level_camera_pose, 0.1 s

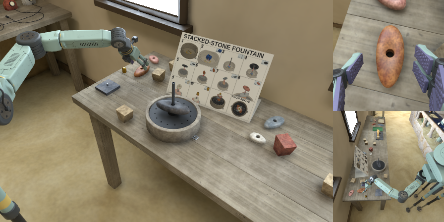R -151 719 1195, 26 83 49, 89 0 -46, 77. Base. Camera 785, 0 66 75, 100 0 0
R462680549526583549589500454077 B500500500

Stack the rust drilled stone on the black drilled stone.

R463681550526583550588501453077
